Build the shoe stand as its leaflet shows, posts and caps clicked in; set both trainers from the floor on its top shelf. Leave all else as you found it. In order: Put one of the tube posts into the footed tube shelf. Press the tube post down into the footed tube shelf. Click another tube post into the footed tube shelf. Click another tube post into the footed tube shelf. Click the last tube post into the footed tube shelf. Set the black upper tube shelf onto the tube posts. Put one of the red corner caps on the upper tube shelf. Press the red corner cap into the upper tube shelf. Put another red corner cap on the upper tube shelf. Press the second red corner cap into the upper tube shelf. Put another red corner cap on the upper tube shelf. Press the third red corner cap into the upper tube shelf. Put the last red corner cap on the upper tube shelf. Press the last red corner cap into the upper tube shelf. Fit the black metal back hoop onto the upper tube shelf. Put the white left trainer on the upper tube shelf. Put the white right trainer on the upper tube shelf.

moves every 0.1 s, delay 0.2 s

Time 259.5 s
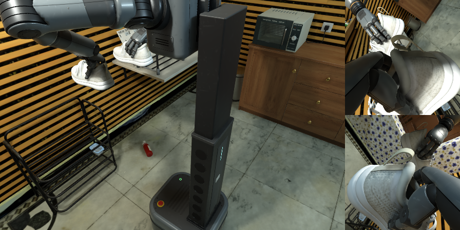C537 R450624571467592523441500419072t517505625i528595626m506593626r483593621e550533601 L406624509467591524441500419070t517504624i527416625m506419625r485421621e411534401

Ri503495501m498483499 L501498500 B496500446
Ri503495501m498483499r500501500 B496500441
R501498500i503495501m498483499 B496500436
Ri503495501m498483499 B495500431
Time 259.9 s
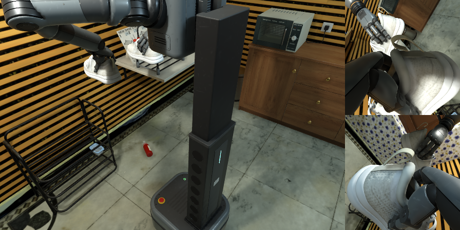C537 R467624579471592528430500429072t517505625i528595626m506593626r483592621e569533595 L415623525471591529430500429070t517504624i527416625m506419625r485421621e403534417

Ri503495501m498483499r500499500 L501499500 B495500427
Ri503495501m498483499 B495500424
R502498499i503495501m498483499 B494500421
Ri503495501m498483499r500501500 L501498499 B494501418
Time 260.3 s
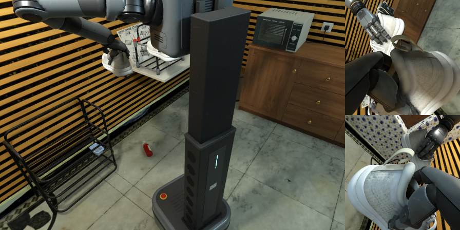C537 R493624587478592533416499445072t517505625i528595626m506593626r483592621e594533581 L430624546478591534416500445070t517504624i527416625m506419625r485421621e396534441

Ri503495501m498483499 B494501416
Ri503495501m498483499 B494501416
Ri503495501m498483499r500499500 B494501417
Ri503495501m498483499 B494501417
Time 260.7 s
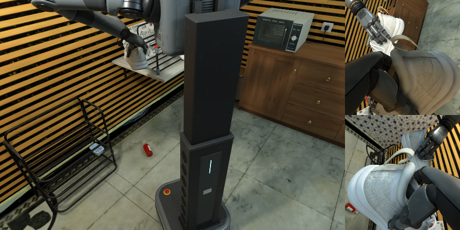C537 R524624589487592538405499468072t517505625i528595626m506593626r483593621e621533558 L453624564487591539405500468070t517504624i527416625m506419625r485421621e393534471

Ri503495501m498483499 B494501418
Ri503495501m498483499r500501500 B495501420
Ri503495501m498483499 B495501423
Ri503495501m498483499 B495501426
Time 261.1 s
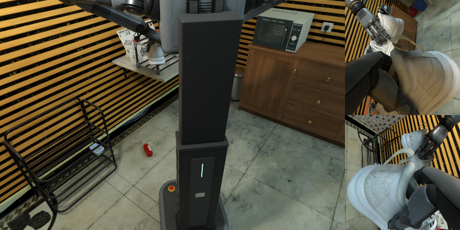C537 R555624583496592540400499492072t517505625i528595626m506593626r483592621e641533529 L480624577497591540400500492070t517504624i527416625m506419625r485421621e399534501

Ri503495501m498483499r500499500 B495501430
Ri503495501m498483499 B495501434
Ri503495501m498483499 B496501439
Ri503495501m498483499r500501500 B496501445
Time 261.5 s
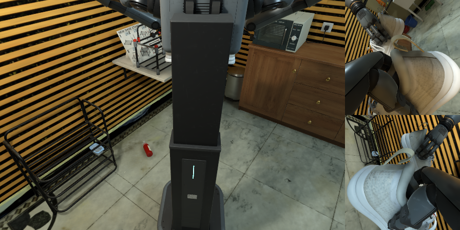C537 R580624571505592540401499515072t517505625i528595626m506593626r483592621e652533499 L506624582506591540401500515070t517504624i527416625m506419625r485421621e411534527

Ri503495501m498483499 B497501451
R498499500i503495501m498483499 L498499500 B497501457
Ri503495501m498483499r500499500 B498500463
Ri503495501m498483499 B498500470
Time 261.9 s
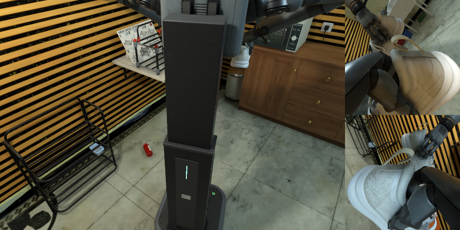C537 R597624559512592538405499531072t517505625i528595626m506593626r483593621e656533474 L525623582513591539405500531070t517504624i527416625m506419625r485421621e423534544

Ri503495501m498483499 B498500477
Ri503495501m498483499r500501500 L499498499 B499500484
R499498500i503495501m498483499 L498498499 B500500491
Ri503495501m498483499 B501500497
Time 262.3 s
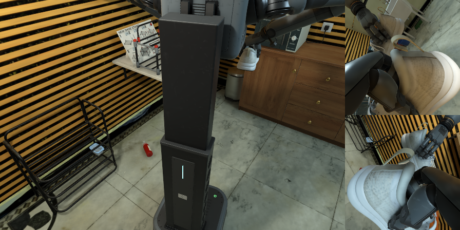C537 R604624552515592537408499539072t517505625i528595626m506593626r483592621e657533461 L535624581516591537408500539070t517504624i527416625m506419625r485421621e431534553

Ri503495501m498483499r500499500 B505500500
R499499500i503495501m498483499 B511500500
Ri503495501m498483499 B518500499
Ri503495501m498483499r500501500 B524500499
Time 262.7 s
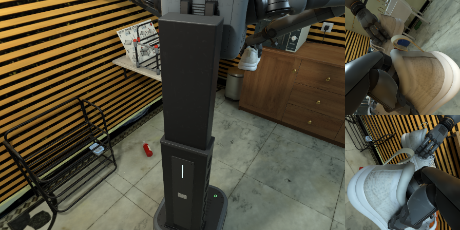C537 R605623552516591537408499540072t517505625i528595626m506593626r483592621e657533460 L536623581516591537408500540070t517504624i527416625m506419625r485421621e433533555

Ri503495501m498483499 B530500498
Ri503495501m498483499 B535500498
Ri503495501m498483499r500499500 B540500497
Ri503495501m498483499 B545500498
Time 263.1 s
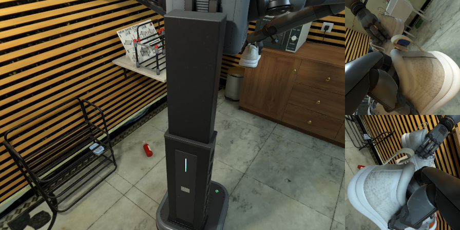C537 R610624563516592537408499540072t517505625i528595626m506593626r483593621e661533469 L540623592516591537408500539070t517504624i527416625m506419625r485421621e436533564

Ri503495501m498483499 B549500498
Ri503495501m498483499r500501500 B554500499
Ri503495501m498483499 B558500499
Ri503495501m498483499 B561500499
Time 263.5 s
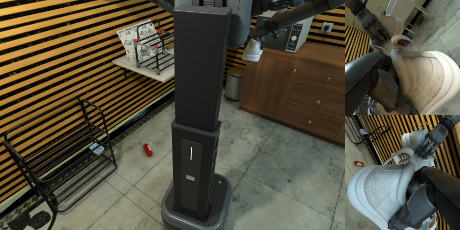C537 R618623581516592537408499540072t517505625i528595626m506593626r483592621e668533487 L549623611516591537408500540070t517504624i527416625m506419625r485421621e444533582

Ri503495501m498483499r500499500 B563500499
Ri503495501m498483499 B565500499
Ri503495501m498483499 B567500500
Rt502533496i503495501m498483499r500501500 B568500500
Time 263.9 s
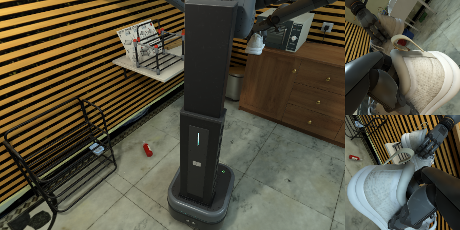C537 R629624607516592537408499540072t517505625i528595626m506593626r483592621e679533511 L560623636516591537408500540070t517504624i527416625m506419625r485421621e455533606

Ri503495501m498483499 B568500500
Ri503495501m498483499 B568500499
Ri503495501m498483499r500499500 B568500499
Ri503495501m498483499r500498500 B567500500
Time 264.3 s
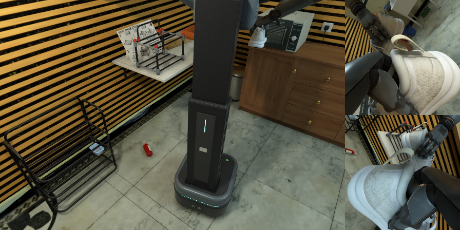C537 R641624634516592537408499540072t517505625i528595626m506593626r483593621e691533538 L572623664516591537408500540070t517504624i527416625m506419625r485421621e467533634

Ri503495501m498483499 B565500500
Ri503495501m498483499r500501500 B562500500
Ri503495501m498483499 B560500500
Ri503495501m498483499 B556500500
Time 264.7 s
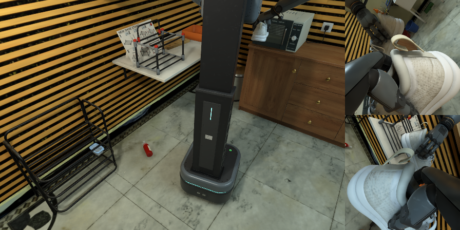C537 R653624661516592537408499540072t517505625i528595626m506593626r483591621e703533566 L584624691516591537408500540070t517504624i527416625m506419625r485421621e479533661

Ri503495501m498483499 B552500500
Ri503495501m498483499r500499500 B548500500
Ri503495501m498483499 B544500499
Ri503495501m498483499 B538500499
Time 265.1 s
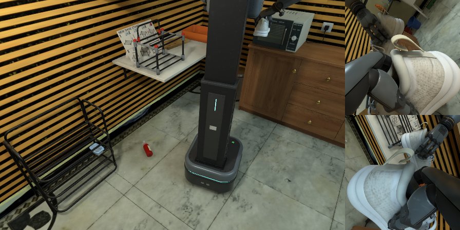C537 R663624684516592537408499540072t517505625i528595626m506593626r483593621e713533588 L594624713516591537408500540070t517504624i527416625m506419625r485421621e489533684

Ri503495501m498483499r500501500 B533500500
Ri503495501m498483499 B527500500
Ri503495501m498483499 B522500500
Ri503495501m498483499r500499500 B515500500
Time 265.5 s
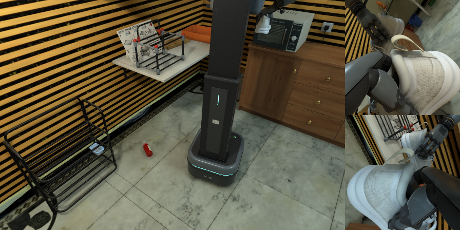C537 R669624699516592537408499540072t517505625i528595626m506593626r483592621e720533604 L600624728516591537408500540070t517504624i527416625m506419625r485421621e496533700

Ri503495501m498483499r500498500 B509500500
Ri503495501m498483499 B503500501
Ri503495501m498483499r500501500 B501500506
Ri503495501m498483499 B500500513
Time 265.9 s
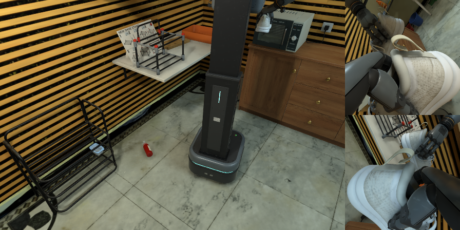C537 R672624704516592537409499541072t517505625i528595626m506593626r483591621e723533611 L603624734517591537409500540070t517504624i527416625m506419625r485421621e499533707

Ri503495501m498483499 B500500522
R499499501i503495501m498483499 B499500530
Ri503495501m498483499r500499500 L498500501 B499500537
Ri503495501m498483499 B500500543
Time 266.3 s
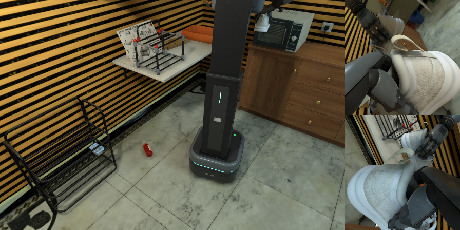C537 R668624706514592538407499537072t517505625i528595626m506593626r483593621e723533615 L598623733515591538407500536070t517504624i527416625m506419625r485421621e496533704

R498498499i503495501m498483499 B500500548
Ri503495501m498483499r500501500 B499500554
Ri503495501m498483499 B499500559
Ri503495501m498483499 L499498499 B499500565
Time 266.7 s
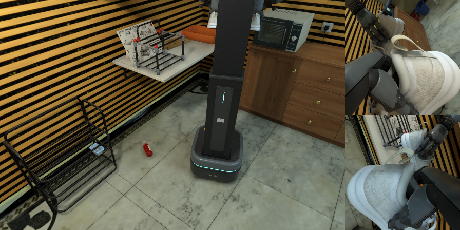C537 R654624716509592539403499524072t517506625i528595626m506593626r483592621e721533631 L581624733510591539403500524070t517504624i527416625m506419625r485421621e485533691

Ri503495501m498483499r500499500 B499500570
Ri503495501m498483499 B499500574
Ri503495501m498483499 B499500577
Ri503495501m498483499r500501500 B499500579
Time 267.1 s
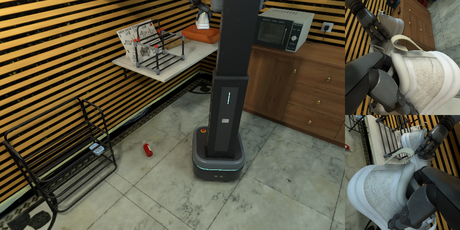C537 R632624726501592540400499504072t517506625i528595626m506593626r483592621e715533656 L557623728502591541400500503070t517504624i527416625m506419625r485421621e472533669

Ri503495501m498483499 B499500582
Ri503495501m498483499 L500498498 B499500583
Ri503495501m498483499r500499500 B499500584
Ri503495501m498483499 B499500583
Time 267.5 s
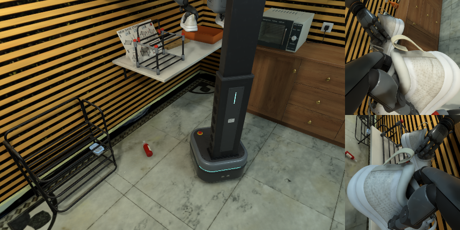C537 R603624733491592539402499479072t517506625i528595626m506593626r483593621e701533684 L530623716492591540402500479070t517504624i527416625m506419625r485421621e462533639

Ri503495501m498483499 B499500582
R500499499i503495501m498483499r500501500 B499500580
Ri503495501m498483499 B499500578
Ri503495501m498483499 B499500574
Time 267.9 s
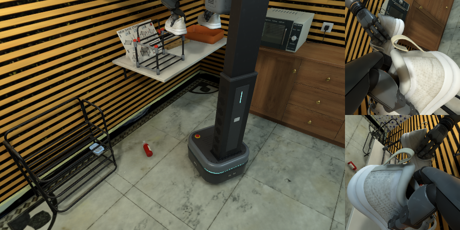C537 R573624732482592536410499456072t517506625i528595626m506593626r483592621e680533709 L506623697482591537410500456070t517504624i527416625m506419625r485421621e460533605

R501498499i503495501m498483499r500499500 B499500570
Ri503495501m498483499r500498500 B499500566
Ri503495501m498483499 B499500561
Ri503495501m498483499r500501500 L501499500 B499500555
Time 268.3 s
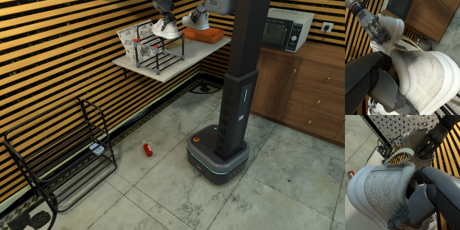C537 R547624724474592531422500437072t517506625i528595626m506593626r483592621e656533726 L489623676475591532423500437070t517504624i527416625m506419625r485421621e465533575

Ri503495501m498483499 B499500548
R502499500i503495501m498483499 B499500542
Ri503495501m498483499 B499500535
Ri503495501m498483499r500499500 L502498500 B500500528
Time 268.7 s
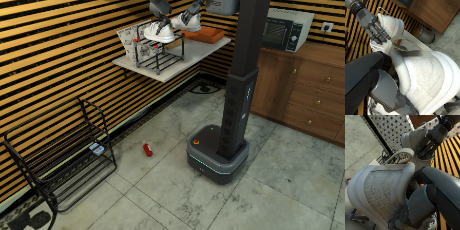C537 R530624715470592526434500425072t517506625i528595626m506593626r483592621e635533735 L480624658470591527434500425070t517504624i527416625m506419625r485421621e473533554

Ri503495501m498483499 B500500520
R501498501i503495501m498483499 L501499501 B500500512
R502499501i503495501m498483499r500501500 B500500505
R502499501i503495501m498483499
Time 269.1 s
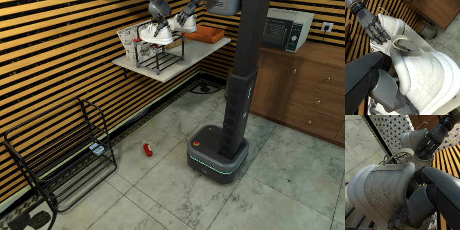C537 R522624710468592524440500420072t517506625i528595626m506593626r483592621e624533739 L477623649468591525440500420070t517504624i527416625m506419625r485421621e479533543

Ri503495501m498483499
Ri503495501m498483499r500499500 L501498500
Ri503495501m498483499r500498500
Ri503495501m498483499
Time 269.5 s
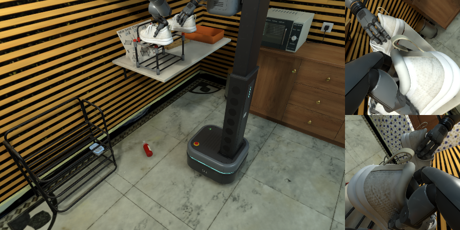C537 R522624710467592524440499420072t517506625i528595626m506593626r483593621e623533739 L477624649468591524440500420070t517504624i527416625m506419625r485421621e479534542

Ri503495501m498483499r500501500
Ri503495501m498483499
Ri503495501m498483499
Ri503495501m498483499
Ri503495501m498483499r500499500 L501499501
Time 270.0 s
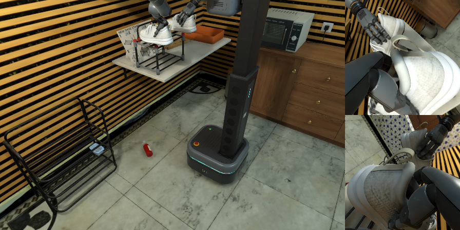C537 R522624710468592524440499420072t517506625i528595626m506593626r483592621e623533739 L477623649468591524440500420070t517504624i527416625m506419625r485421621e479533542

Ri503495501m498483499 L503501511
Ri503495501m498483499 L506504524
Ri503495501m498483499r500501500 L508507537500501500500
Ri503495501m498483499 L509509545500502500500
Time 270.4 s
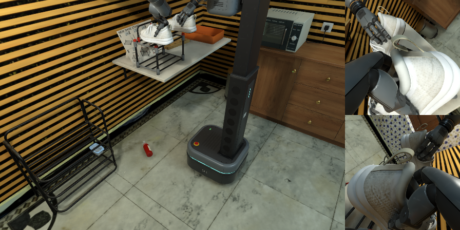C537 R522624710467592524440500420072t517506625i528595626m506593626r483592621e623533739 L478624653468591525440500420070t517504624i527417625m506419625r485421621e478535544

Ri503495501m498483499 L509509548
Ri503495501m498483499r500499500 L508509548501501501500
Ri503495501m498483499r500498500 L501509543501501501500
Ri503495501m498483499 L492509537
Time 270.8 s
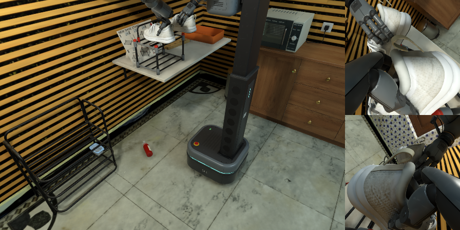C537 R522624710468592524440500420072t517506625i528595626m506593626r483593621e623533739 L481629673468592525439500421070t517504624i527417625m506419625r485421621e472546559

Ri503495501m498483499r500501500 L483508530
Ri503495501m498483499 L477508524
Ri503495501m498483499 L477509518
Ri503495501m498483499 L482510514
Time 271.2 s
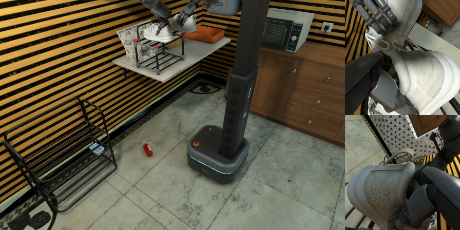C537 R522624710468592524440500420072t517506625i528595626m506593626r483592621e623533739 L477633688468592525438500421070t517504624i527417625m506419625r485421621e470552576

Ri503495501m498483499r500499500 L490511507
Ri503495501m498483499 L497511501
Ri503495501m498483499 L500506499
Ri503495501m498483499r500501500
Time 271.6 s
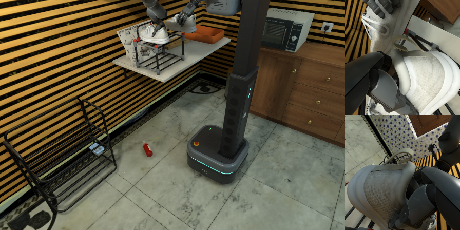C537 R522624710468592524440499420072t517506625i528595626m506593626r483592621e623533739 L470639694469592525438501421070t517504624i527417625m506419625r485421621e469551585

Ri503495501m498483499 L500501499
Ri503495501m498483499
Ri503495501m498483499r500499500 L500502500t502463501i498524496
Ri503495501m498483499r500498500 Lt501475502i499513499m500503499r500496501
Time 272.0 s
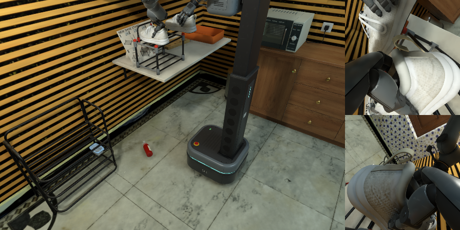C537 R522624710467592524440499420072t517506625i528595626m506593626r483593621e623533739 L470639693468591526438501421069t516504624i527417625m506419625r485421621e470552585

Ri503495501m498483499 Lt500499500i501488499m500482499r498482500
Ri503495501m498483499r500501500 Lt501517494i503470494m500469496r497473498
Ri503495501m498483499 Lt501521492i503468492m500471496r497469494
Ri503495501m498483499 Lt501520491m500479494
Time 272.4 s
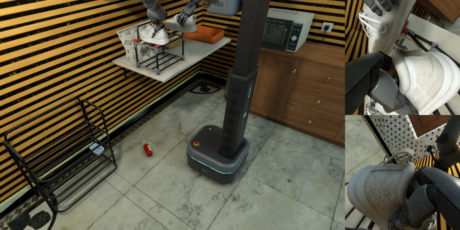C537 R522624710467592524440499420072t517506625i528595626m506593626r483591621e623533739 L470639693468591526439500421077t516504624i527410625m506410625r484410621e470553585

Ri503495501m498483499 Lt500508495i501493496m500491496r499488496
Ri503495501m498483499r500499500 Lt500501499i500500499
R499499499i503495501m498483499 L500498498i500501500
R490504501i503495501m498483499 L500493494
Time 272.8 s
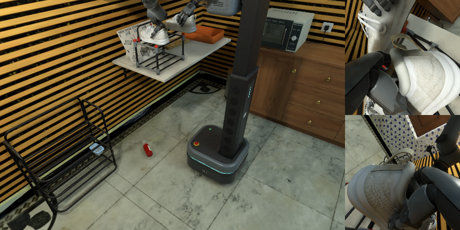C537 R522624710468592524440499420072t517506625i528595626m506593626r483593621e623533739 L470640694468591525438500421096t517521617i530383617m506383619r481384616e470553585

R479510503500501500500i503495501m498483499r500501500 L500486490
R470514505500502500500i503495501m498483499 L504477489
R465515508501502500500i503495501m498483499 L509468490e497477486
R467513511i503495501m498483499r500499500 L513463490e498475485
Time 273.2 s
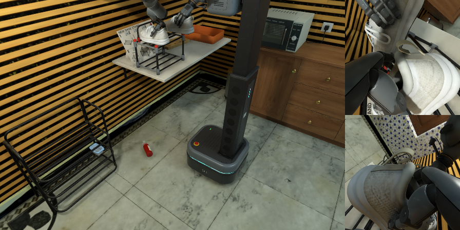C537 R516627711468592524439500420072t517506625i528595626m506593626r483592621e619536740 L471635691468591526438500421096t517523617i530384617m506383619r481383615e469551582

R471510514i503495501m498483499r500498500 L514462488e499478483
R475509517i503495501m498483499 L513462484e501477478
R478508517i503495501m498483499r500501500 L510464477e504476475
R481507515i503495501m498483499 L504470467e507474466
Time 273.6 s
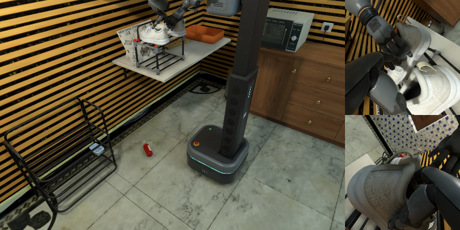C537 R501634717469592525438500421072t517506625i528595626m506593626r483591621e604541741 L476620686468591526438500421096t517523617i530384617m506383619r481383615e469541575

R486511511t503533496i503495501m498483499 L498480457e511476459
R492510506i503495501m498483499 L495484453e516477457
R498510502i503495501m498483499r500499500 L495487453e520480458
R501505501t502533496i503495501m498483499 L496489462
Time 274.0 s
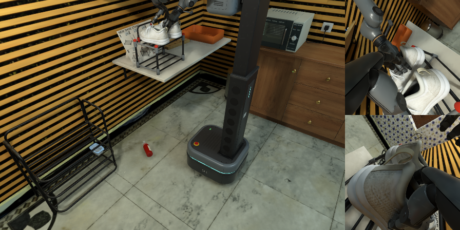C537 R494638723468592525438500421072t517506625i528595626m506593626r483593621e592538740 L477608670468591526438500421096t517523617i530384617m506383618r481383615e472531560

R502503501500501500500i503495501m498483499 L498492474
R501503501i503495501m498483499r500501500 L498497487
Ri503495501m498483499
Ri503495501m498483499
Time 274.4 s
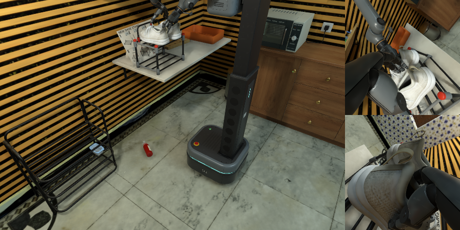C537 R494640722468591526438500422072t517506625i528595626m506593626r483592621e591541740 L476603655468591526438501421096t517523617i530384617m506383618r481383615e480524545

Ri503495501m498483499r500499500
Ri503495501m498483499r500498500 L499500500
Ri503495501m498483499
R501503502t502519500i502497501m499490500r500500501
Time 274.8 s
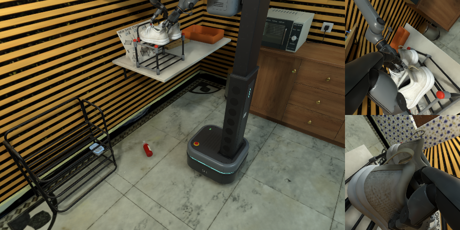C537 R494640722468591525438500422072t517506625i528595626m506593626r483592621e592541740 L475604655468591526438500421096t517523617i530384617m506383618r481383615e480523544

Rt500502500i500499500m500499500r500501500
Rt500499500i500501500m500501500r500502500
Rt500499500i500501500m500502500r500503499
Rt500500501i500502500m500502501r500504500
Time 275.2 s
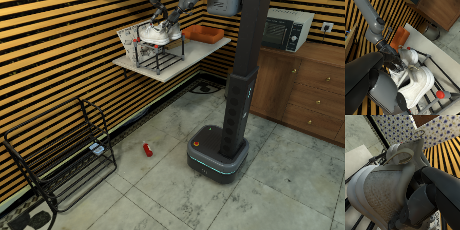C537 R493640722468591525438500422075t516503625i528596626m506593625r483592621e591541740 L475604655468591526438500421096t517523617i530384617m506383618r481383615e480523544

Rt500500501i500501500m500502500r500504500
Rt501492499i501508497m500510500r499511500
Rt502482494i502519490m500516496r499515498
Rt502474489i503524485m500519493r498518494
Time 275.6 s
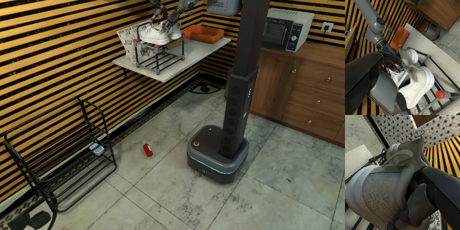C537 R493640723468591525438500422083t516499625i528600626m506596626r483597621e591541740 L475604655468591526438500421096t517523617i530384617m506383618r481383615e480523544

Rt501481491i503522483m500513493r499513494
Rt500492496i501507495m500507496
Ri500497503
R502496498i499492507
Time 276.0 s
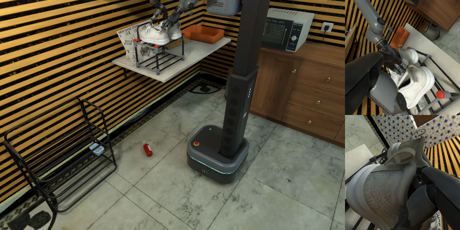C537 R494640723469592525438500422096t518478617i531625610m506616619r481616616e591541740 L475604655468591525438500421096t517523617i530384617m506383618r481383615e480523544

R504488495i499493505
R506478493t499500500
R510469491
R512464490
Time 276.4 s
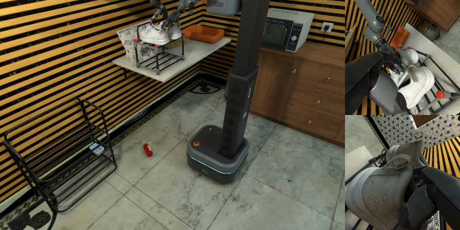C537 R495637722469591525438500422096t518476616i530617616m506617619r481617615e593540740 L475604655468591525438500421096t517523617i530384617m506383618r481383615e480523544

R514462489
R516462491
R521465495
R529471501
